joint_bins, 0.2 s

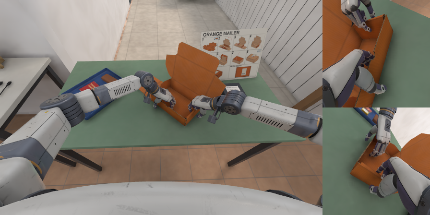R joints 53 60 -78 113 56 -37 12, 490 -173 836, 7 5 -100, 68 73 9, 19, tips 15 23 124, 15 71 125, 7 44 73, -10 40 66, -21 39 60. L joints 61 19 -79 72 86 -57 -45, 554 -10 800, 2 7 -100, -3 100 7, 75, tips 15 -2 124, 21 -92 125, 4 -92 125, -12 -93 122, -27 -92 108. Torso joints 703. Base. Head 0 55. Camera 115 0 1405, 58 0 -81, 0 -100 0

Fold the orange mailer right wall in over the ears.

134 128 130 133 132 116 130 4 129 138 126 130 119 126 128 128 122 128 128 126 129 128 126 128 129 128 131 127 128 131 195 128 128 128 128 128 128 128 128 128 128 128 128 128 128 128 128 128 128 128 128 128
